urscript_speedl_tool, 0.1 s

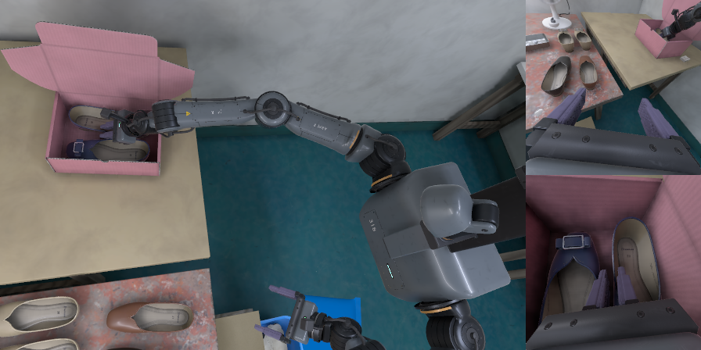R -209 1126 557, -65 74 15, -6 -24 97, 19. L 280 989 30, -78 54 31, 37 0 93, 94. Base. Camera 1173, 24 90 37, 97 -26 0

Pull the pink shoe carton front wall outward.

speedl(in_tool([0.006, 0.006, -0.021, 0.00, 0.00, 0.00]), a=5) # right
rq_move(205) # right
speedl(in_tool([0.000, 0.000, 0.000, 0.00, 0.00, 0.00]), a=5) # left
rq_move(0) # left
set_base([0.000, 0.000, 0.00])
